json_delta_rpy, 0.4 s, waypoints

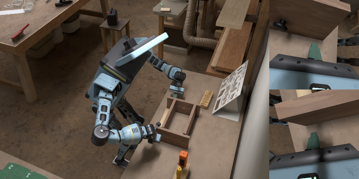R 408 -285 824, 0 37 -93, 100 2 0, 0. L 406 122 818, 4 -71 -71, -100 -5 -1, 0. Base. Camera 822 -1296 2312, -35 65 -68, 90 43 -5

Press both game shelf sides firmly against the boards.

{"right": {"position": {"x": 124.0, "y": -4.3, "z": 0.6}, "rotation": {"roll": 0.0, "pitch": 0.2, "yaw": -0.3}}, "left": {"position": {"x": 138.1, "y": 12.8, "z": 1.7}, "rotation": {"roll": 0.0, "pitch": 0.2, "yaw": 0.4}}, "base": {"forward": 0.0, "left": -0.2, "turn_left": 0.0}}
